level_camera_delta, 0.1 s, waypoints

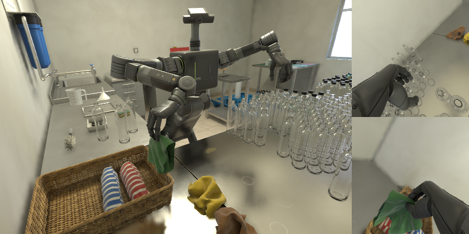R -72 314 585, -26 93 -27, -65 -38 -66, 0, tips 17 43 123, 21 57 126, 4 56 125, -13 50 122, -27 52 110. L 522 211 983, 0 100 0, -34 0 94, 46, tips 15 -16 124, 21 -78 125, 4 -78 125, -13 -78 122, -27 -80 110. Base. Camera 604, -2 38 93, 100 4 0

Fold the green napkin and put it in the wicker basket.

R456499482495505505500t502524488i499481492m500492496r500501500l500500500 L501500500500500500501t500501500i500500500m500500500r500500500l500500500 B500500500
